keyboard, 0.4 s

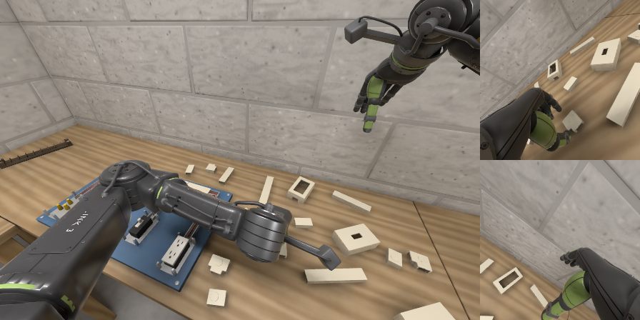R 294 178 412, 0 100 1, 34 0 94, 96, tips 15 -12 123, 21 106 124, 4 106 125, -13 107 122, -28 104 102. L 96 446 256, 3 100 5, -42 6 -90, 27, tips 15 -18 124, 15 -76 125, 7 -44 74, -10 -40 66, -21 -39 59. Base. Camera 490, 0 60 80, 100 0 0

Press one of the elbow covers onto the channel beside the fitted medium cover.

L> a1 f21 w1 x5 thumb 0 -4 0 index -1 4 0
